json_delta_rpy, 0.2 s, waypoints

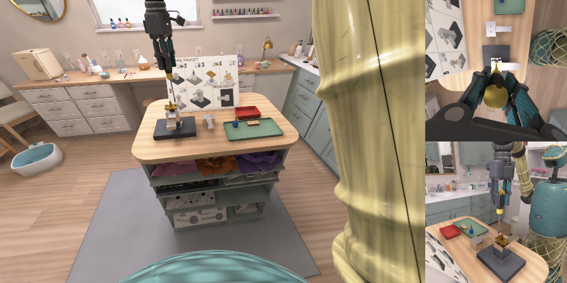R 775 118 315, 0 0 -100, -98 21 0, 31. Base. Camera 132 -34 463, 76 -2 -65, -4 -100 -2

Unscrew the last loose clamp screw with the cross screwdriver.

{"arm": {"position": {"x": 0.9, "y": 0.3, "z": -7.4}, "grip": 0.00}, "base": {"forward": -0.1, "left": 0.0, "turn_left": 0.0}}
